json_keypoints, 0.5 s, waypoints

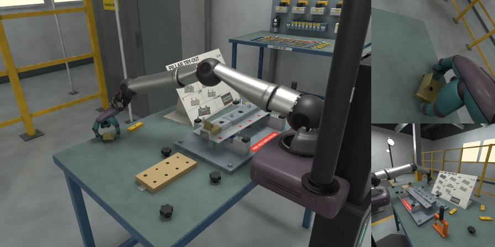R 777 275 0, 0 0 -100, 68 73 0, 61, tips 15 8 125, 24 84 125, 6 84 126, -10 40 66, -21 39 60. Base. Camera -244 794 591, 64 -62 -45, -71 -71 -4
{"arm": {"points": [777.7, 274.3, 120.1, 749.8, 245.3, 0.1, 804.9, 304.1, 0.1], "thumb": [15.1, 8.5, 124.5], "index": [23.6, 83.8, 125.4], "middle": [6.3, 84.3, 125.6], "ring": [-10.0, 40.4, 66.2], "little": [-21.1, 39.1, 59.6]}, "base": [0.0, 0.0, 0.000]}

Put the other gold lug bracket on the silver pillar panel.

{"arm": {"points": [777.0, 274.6, 114.9, 758.9, 254.9, -5.1, 795.7, 294.2, -5.0], "thumb": [15.6, 26.3, 122.6], "index": [23.2, 71.5, 124.1], "middle": [6.3, 71.0, 123.5], "ring": [-10.0, 40.4, 64.2], "little": [-21.1, 39.1, 57.6]}, "base": [-0.1, 0.0, 0.000]}
